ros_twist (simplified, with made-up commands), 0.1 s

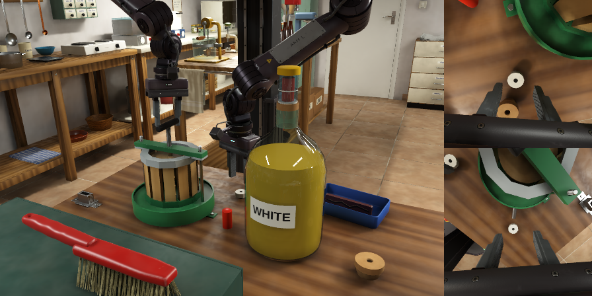R 368 -77 196, 10 0 -100, 77 -63 7, 46. L 354 140 66, 0 0 -100, -34 -94 0, 47. Base. Camera 1215 558 511, -82 -45 -36, -47 88 -3

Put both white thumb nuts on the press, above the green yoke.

right_twist: {linear: {x: -0.095, y: -0.081, z: -0.238}, angular: {x: -0.03, y: 0.28, z: 0.94}}
right_gripper: {position: 0.046}
left_twist: {linear: {x: 0.000, y: 0.000, z: 0.000}, angular: {x: 0.00, y: 0.00, z: 0.00}}
left_gripper: {position: 0.047}
cmd_vel: {linear: {x: 0.000, y: 0.000}, angular: {z: 0.00}}
